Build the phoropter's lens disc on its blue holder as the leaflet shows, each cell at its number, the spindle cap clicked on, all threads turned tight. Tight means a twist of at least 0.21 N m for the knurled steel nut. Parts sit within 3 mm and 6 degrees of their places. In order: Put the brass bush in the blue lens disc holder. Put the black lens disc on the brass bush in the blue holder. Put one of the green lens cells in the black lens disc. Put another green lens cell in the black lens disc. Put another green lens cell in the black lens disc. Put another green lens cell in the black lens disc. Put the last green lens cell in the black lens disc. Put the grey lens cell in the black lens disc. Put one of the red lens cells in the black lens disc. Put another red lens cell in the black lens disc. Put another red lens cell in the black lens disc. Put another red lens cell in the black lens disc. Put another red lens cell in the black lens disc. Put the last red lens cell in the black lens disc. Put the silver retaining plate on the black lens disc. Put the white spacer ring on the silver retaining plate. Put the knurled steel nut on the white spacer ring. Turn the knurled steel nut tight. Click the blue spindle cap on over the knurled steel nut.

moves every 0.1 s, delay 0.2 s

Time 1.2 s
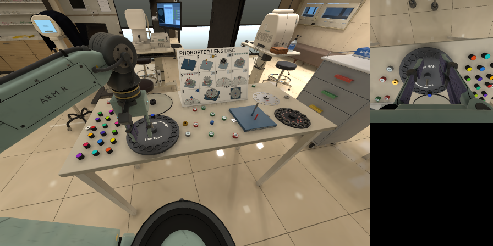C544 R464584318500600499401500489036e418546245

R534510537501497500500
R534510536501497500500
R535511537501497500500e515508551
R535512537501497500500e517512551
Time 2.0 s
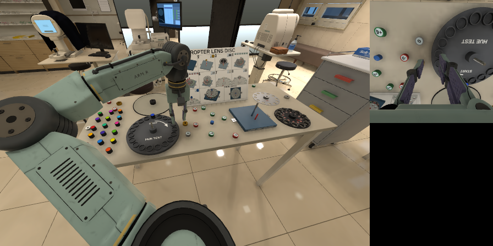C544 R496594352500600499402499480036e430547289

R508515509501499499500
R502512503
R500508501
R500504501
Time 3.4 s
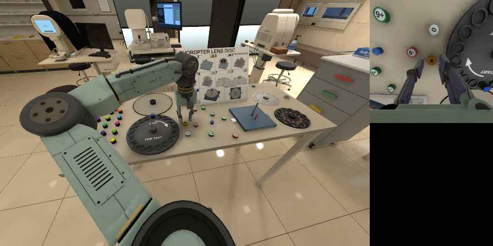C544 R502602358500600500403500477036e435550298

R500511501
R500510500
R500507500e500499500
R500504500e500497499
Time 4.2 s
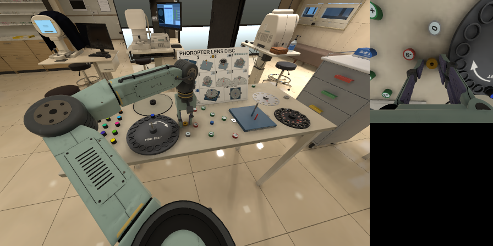C544 R502608359500600500403500477036e435552298

R500500500500500501481
hold
hold
hold
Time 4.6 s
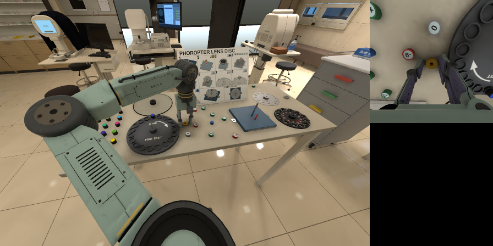C544 R502608359500600500403500477035e435552298

hold
hold
hold
hold
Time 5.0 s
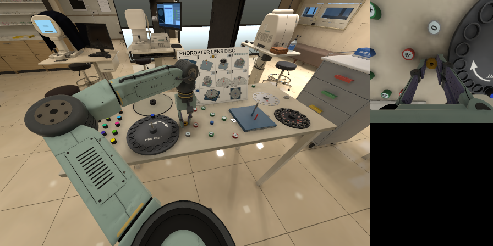C544 R502608359499600500403499477024e435552298

R500499500500500499490
hold
R500500500
hold
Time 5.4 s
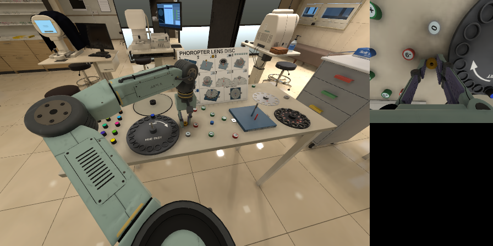C544 R502608359500600500403500477023e435552298

hold
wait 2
R500489500
R500476498
R497467490
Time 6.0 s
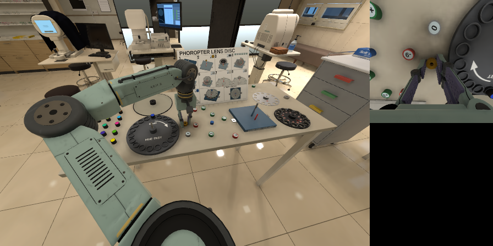C544 R502608359500600500403500477023e435553298

R494464479e496481481
R491467467
R489470458
R488474455
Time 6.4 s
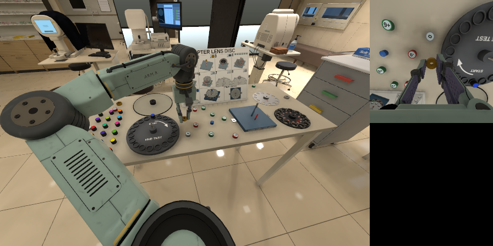C544 R500594352500600501403500477023e434547294

R487475454e486491464
R489479459
R492484468
R494490479
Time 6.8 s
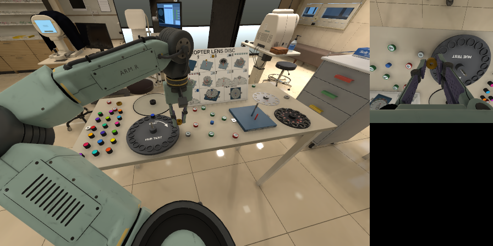C544 R495582334500600501403500477023e428543279

R496494487
R498497494
hold
hold
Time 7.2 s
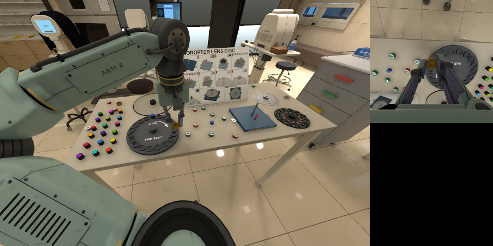C544 R493578325500600500403500477023e425542271

hold
hold
B501498500
B501495501
B502491502
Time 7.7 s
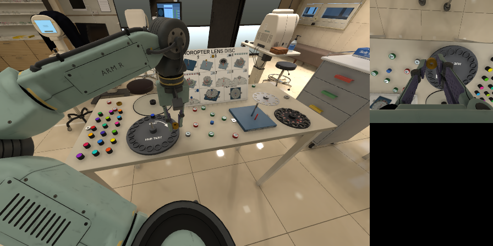C544 R493578325500600500403500477023e425542271

B504488502
B505484503
R500500500500500501500 B506480504
B507477504
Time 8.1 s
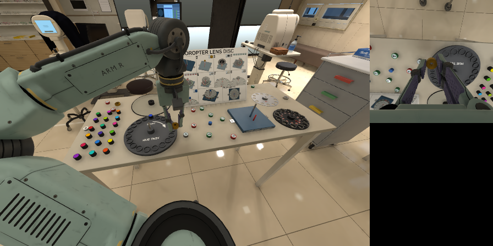C544 R493578325500600500403500477023e424542271

B508475505
B509472505
B510468506
B510466506
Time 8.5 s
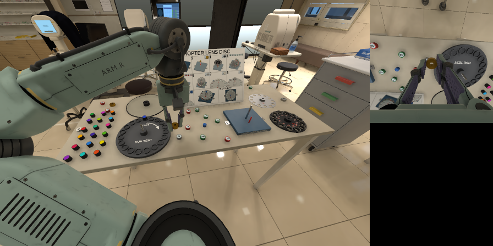C544 R493578325499600500403500477023e424542271

R501500500 B511464507
B512462507
B512460508
B512459508
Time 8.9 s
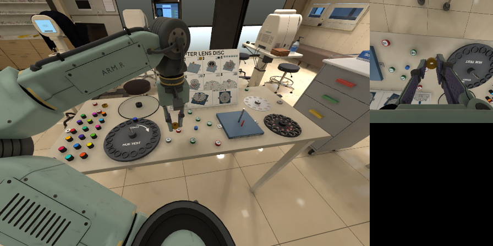C544 R493578325500600500403500477023e423542271

B513457508
B514455508
B514455508
B514455508
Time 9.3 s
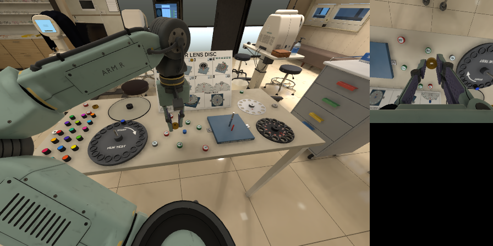C544 R493578325500600500403500477023e423542271

B514455509
B514455509
B514456508
B514456508
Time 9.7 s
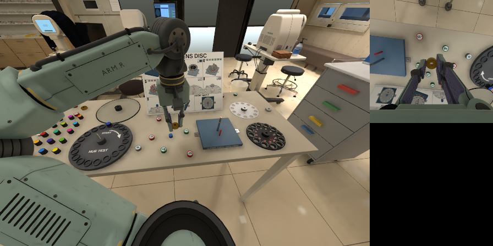C544 R493578325499600500403499477023e423542271

B514456508
B513457508
B512460508
B512462507
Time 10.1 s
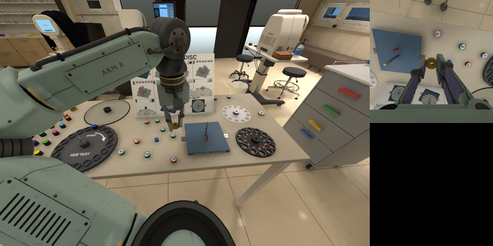C544 R493578325500600500403500477023e423542271

B511463507
B510466506
B510468506
B509471505
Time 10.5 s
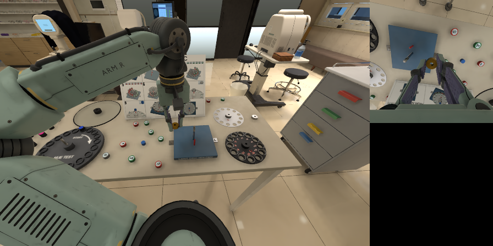C544 R493578325500600500403500477023e423542271

B508474505
B507477504
B506481504
B505484503
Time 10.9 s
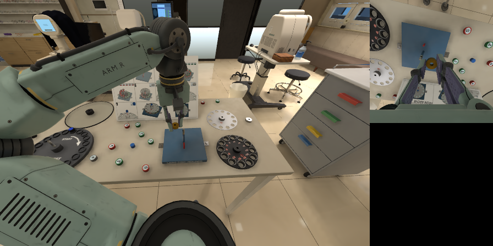C544 R493578325499600500403499477023e424542271

B504487503
B503491502
B501495501
hold
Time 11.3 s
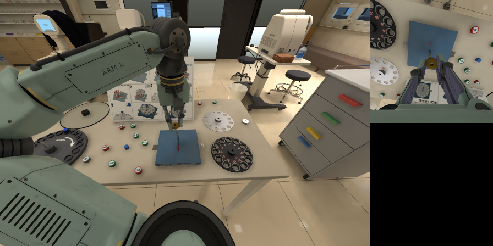C544 R493578325499600500403499477023e424542271

hold
hold
hold
hold
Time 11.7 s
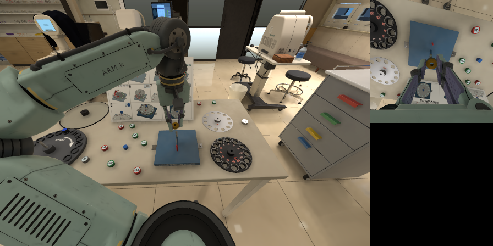C544 R493578325499600500403500477023e425542271

R502503498500506500500
R503505496500512500500
R503506496500513500500
R502505497500511500500
R501505498500507500500
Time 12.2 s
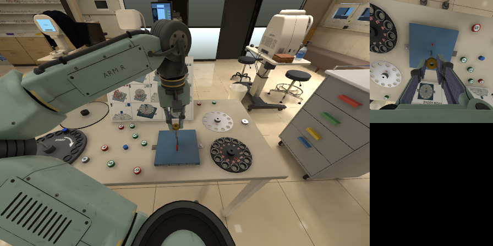C544 R494579324500600500401500486023e424544272

R501505499
hold
R500502500
hold
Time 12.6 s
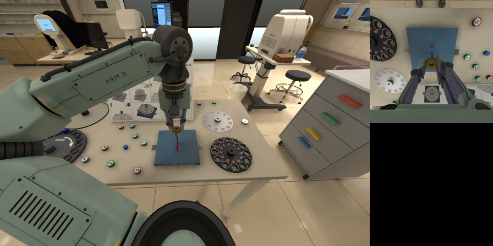C544 R494582323500600500400500496023e423546274

hold
hold
R499500502
R497500503
R498501503
